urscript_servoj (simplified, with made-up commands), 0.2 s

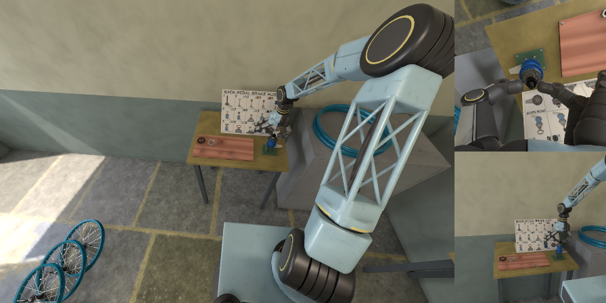R joints 22 39 27 105 -25 42 -53, 714 -15 138, 1 0 -100, 30 95 0, 24, tips 0 -24 158, 30 125 157, 0 22 160, -30 125 157. Torso joints 553. Camera 14 210 867, 61 5 -79, 8 -100 0
servoj([0.3755, 0.6739, 0.4692, 1.8308, -0.4380, 0.7345, -0.9331])
rq_move(216)
set_thumb([0.000, -0.024, 0.158])
set_index([0.030, 0.125, 0.157])
set_middle([0.000, 0.022, 0.160])
set_ring([-0.030, 0.125, 0.157])
set_torso([0.553])

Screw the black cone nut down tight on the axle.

servoj([0.4656, 0.7052, 0.5915, 1.8333, -0.5491, 0.7649, -1.3094])
rq_move(215)
set_ring([-0.030, 0.124, 0.157])
